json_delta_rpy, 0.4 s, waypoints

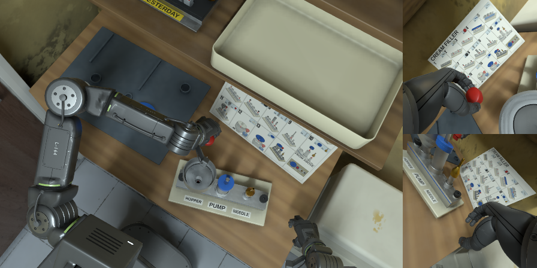R 453 -338 127, 0 0 -100, 77 64 0, 33, tips 13 17 104, 20 62 105, 5 62 105, -8 34 55, -18 32 50. L 511 34 200, 0 0 -100, -99 14 0, 29, tips 13 -18 104, 20 -60 105, 5 -60 105, -8 -35 48, -18 -34 43. Base. Camera 182 -125 1251, 29 17 -94, 60 -79 5

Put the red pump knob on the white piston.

{"right": {"position": {"x": 0.0, "y": -0.1, "z": -0.1}, "thumb": {"thumb_x": 0.7, "thumb_y": -0.5, "thumb_z": -0.1}, "index": {"index_x": 0.2, "index_y": 0.3, "index_z": 0.0}, "middle": {"middle_x": 0.3, "middle_y": -0.5, "middle_z": -0.6}, "ring": {"ring_x": 0.0, "ring_y": 0.0, "ring_z": -0.5}, "little": {"little_x": 0.2, "little_y": -0.1, "little_z": 0.0}}, "left": {"position": {"x": -48.2, "y": -89.9, "z": 54.4}, "rotation": {"roll": -0.3, "pitch": 0.4, "yaw": -3.3}, "grip": 0.18, "thumb": {"thumb_x": 0.9, "thumb_y": -17.7, "thumb_z": -4.2}, "index": {"index_x": -1.2, "index_y": 9.6, "index_z": -2.1}, "middle": {"middle_x": 0.0, "middle_y": 7.5, "middle_z": -1.9}, "ring": {"ring_x": -0.1, "ring_y": -0.1, "ring_z": -0.3}, "little": {"little_x": 0.6, "little_y": 0.7, "little_z": 0.6}}}
